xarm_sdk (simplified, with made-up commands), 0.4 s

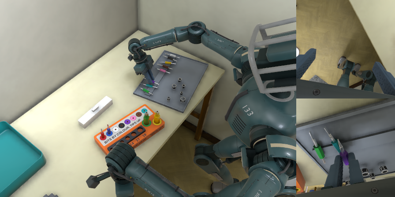R 497 -329 58, -41 15 -90, -35 -94 0, 13. L 490 351 251, 0 0 -100, 26 -97 0, 110. Base. Camera 384 666 1060, 8 -65 -76, -99 -13 1
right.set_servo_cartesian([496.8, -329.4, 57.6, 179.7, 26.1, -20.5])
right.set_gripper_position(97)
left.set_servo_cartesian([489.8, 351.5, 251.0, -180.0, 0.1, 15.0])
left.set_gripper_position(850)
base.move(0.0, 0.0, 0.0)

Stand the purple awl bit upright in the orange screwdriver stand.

right.set_servo_cartesian([532.2, -276.8, 75.5, 179.8, 10.1, -25.9])
right.set_gripper_position(4)
left.set_servo_cartesian([489.7, 351.4, 251.1, -180.0, 0.1, 15.0])
